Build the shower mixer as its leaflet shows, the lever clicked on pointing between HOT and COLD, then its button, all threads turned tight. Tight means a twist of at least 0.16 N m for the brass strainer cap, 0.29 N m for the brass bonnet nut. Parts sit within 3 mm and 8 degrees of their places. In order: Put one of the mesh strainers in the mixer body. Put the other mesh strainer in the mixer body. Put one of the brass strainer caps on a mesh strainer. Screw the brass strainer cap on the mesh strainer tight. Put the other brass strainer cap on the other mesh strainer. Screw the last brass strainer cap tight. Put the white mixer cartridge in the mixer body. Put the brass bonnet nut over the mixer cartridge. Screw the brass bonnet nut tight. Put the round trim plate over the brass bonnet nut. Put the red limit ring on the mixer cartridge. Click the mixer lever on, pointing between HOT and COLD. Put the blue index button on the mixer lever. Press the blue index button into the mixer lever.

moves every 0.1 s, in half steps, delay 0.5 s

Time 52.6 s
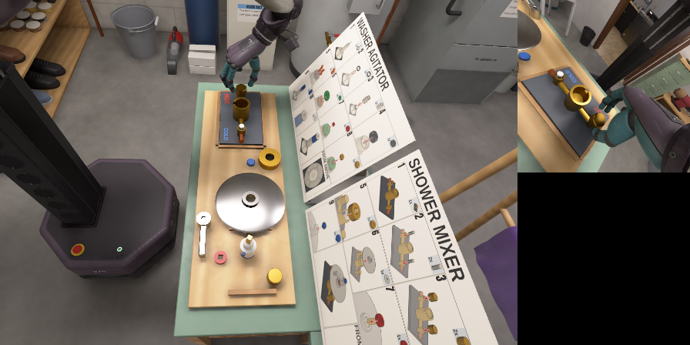C557 R502646417500600500408500461040t516519624i523574625m506574625r490540566l478539560e471542388

R498516498t500504500i500495500m500494500
Rt500504500i500495500m500494500
R498504498500504500500t500504500i500495500m500495500
R498500498500506500500t500504499i500498499m500498499
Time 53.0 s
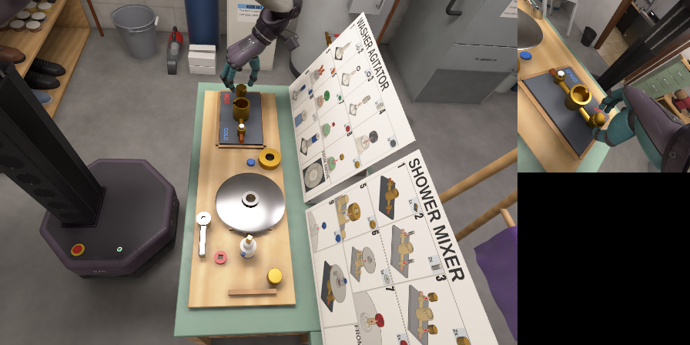C557 R502646417500600500408500461036t515521624i523572625m506572625r490540566l478539560e471542388

R500500498500512500500t501514496i499494498m500494497r500501498l501500498
R500500498500524500500t502523492i499490496m499490495r500500497e494512484
R498498498500538498500t503525491i499488496m499488495r500500497l501500497
R498498498500564498500t503524492i498487496m499487495r500500497
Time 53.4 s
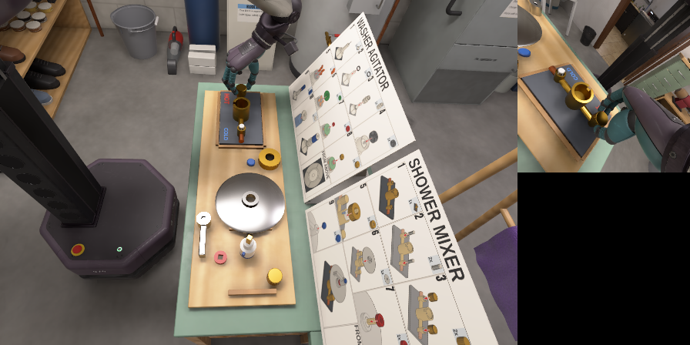C557 R502649417500600500408500461026t515525625i523566626m506566626r490540566l478539560e471544389

R496498498500590498500r500500497l501500497
R498498498502616500500r500500497
R498498498502634500500r500500497l500500498e480502383
R498498500502644500500m500489496r500500497l500500498
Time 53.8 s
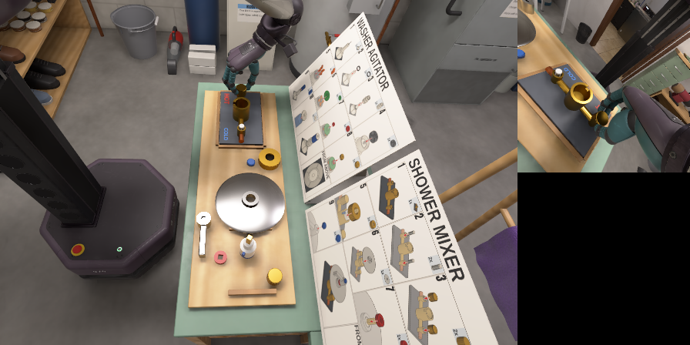C557 R502649417500600500405500469023t515528624i524565625m506566625r490540564l479539558e471545388

R498498500502648500500
R498498500502650500500r500501498l500501498
R498498500502650500500
R498498500502652500500
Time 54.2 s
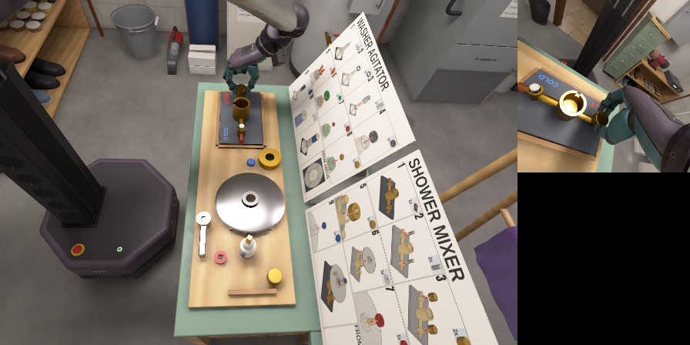C557 R502649417501600499401501515022t515527624i523565625m505565625r490540560l479539555e470546380

R498498500502652500500r499501499l500501499
R498498500502652500500
R498498502502652500500
R498498502502650500500t503525492r500502499l500501500
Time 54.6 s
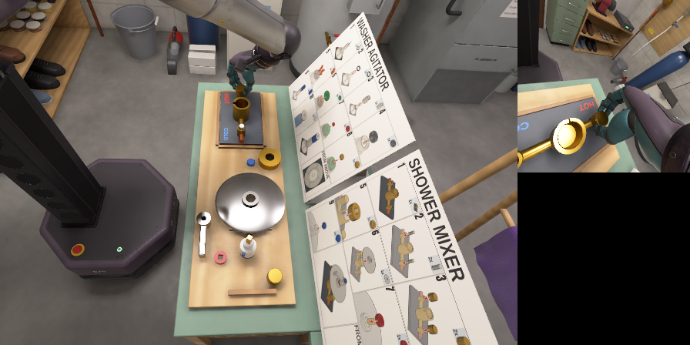C557 R502649417501600499440501580022t515527624i523565625m506564625r491540557l479540552e466544360

R498498502502650498500
R498498502500650498500e546436610
R500498500498652498500t505526491i499490497
R500498498498652498500e540486616
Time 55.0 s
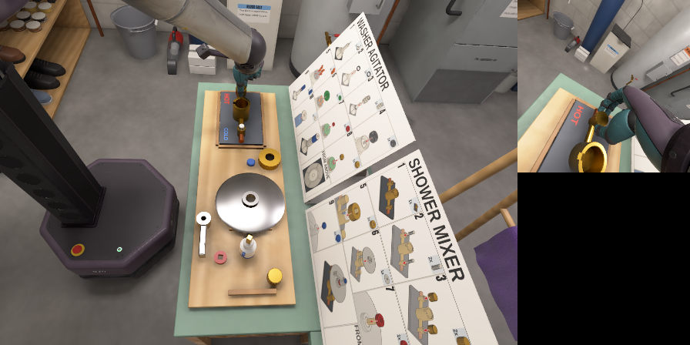C557 R502649418499600499515501599022t515527624i523564625m506564625r490541556l478541551e459536346

R500498498496650498500
R498498498496650498500e528528598
R498498500496650500500
R498498500496650500500e520556572
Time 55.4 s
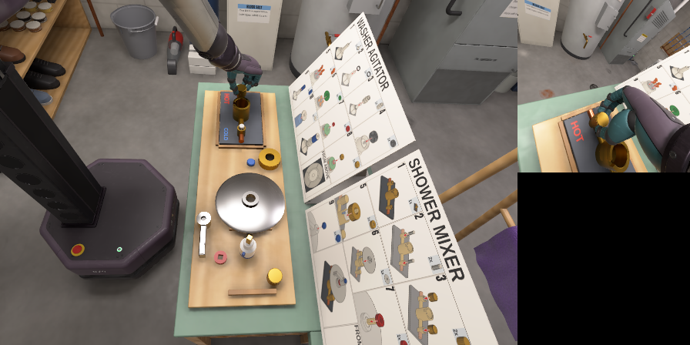C557 R502649418499600502582500558022t512526624i523563625m506564625r490543556l478542551e463524353

R498498500496650502500
R498498500498650502500
R498500500498650502500
R498498502500650502500e500578534
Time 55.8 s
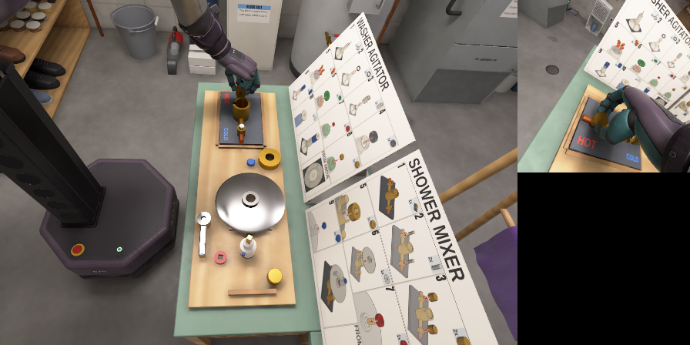C557 R502649418500600502598500482022t514526624i524563625m506564625r490543556l478542551e469523370

R498498502500652502500
R498498502500652502500
R498498500500652502500
R498498500500650500500
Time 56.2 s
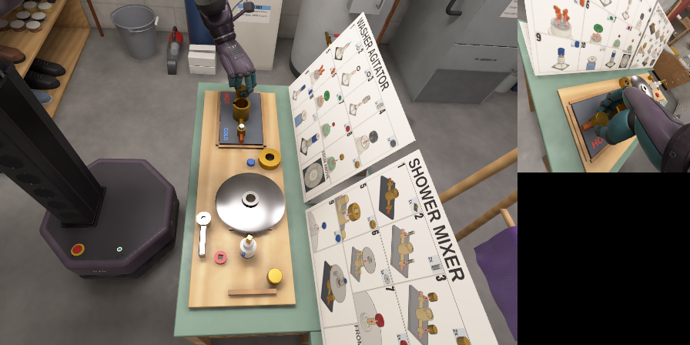C557 R502649417501600501556500417022t514527624i524563625m506564625r490543556l478542551e471532379

R498498500500650500500
R498500500502652500500
R500500500502648500500
R500498500502634500500
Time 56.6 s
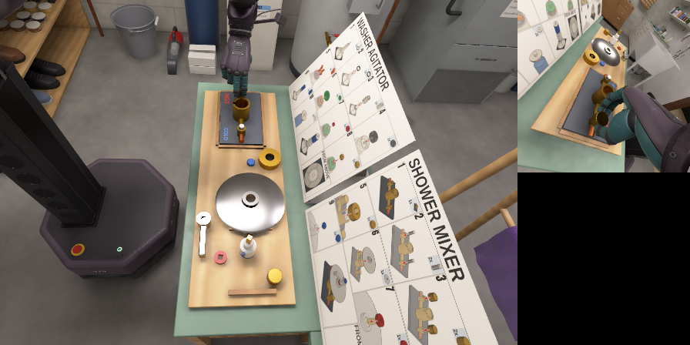C557 R502649417500600500480500402022t514527624i524564625m506564625r490543556l478542551e471543384

R500498500502610500500
R500498500502574500500
R500498500502542500500
hold
